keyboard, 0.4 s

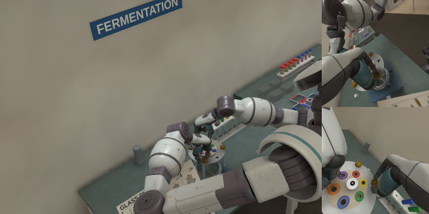R 95 1169 1418, 0 100 2, -86 -1 52, 11, tips 19 36 153, 24 80 155, 9 54 82. L 71 1164 1256, 0 100 0, -79 0 -61, 11, tips 21 -36 153, 23 -81 155, 9 -54 82. Base. Camera 1378, -7 55 83, 99 12 0

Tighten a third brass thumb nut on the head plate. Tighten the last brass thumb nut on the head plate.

R> a1 w1 q33 z3 thumb 1 -4 0 index -1 4 0 middle 0 0 6 L> a1 s1 q33 z3 thumb 0 3 0 index 0 -2 1 middle 0 0 2
